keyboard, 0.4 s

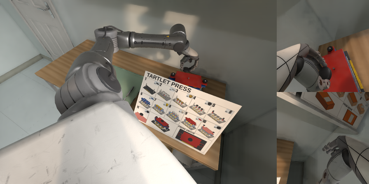R 460 111 166, 0 100 0, 84 0 54, 104, tips 9 -10 133, 25 112 135, 7 113 135, -11 113 131. L 300 483 548, 0 100 0, -100 0 3, 34, tips 15 -26 134, 26 -75 135, 7 -76 135, -11 -46 60. Base. Head 58 53. Camera 653, 0 80 60, 100 0 0

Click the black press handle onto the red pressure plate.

L> d26 f6 s14 e2 x15
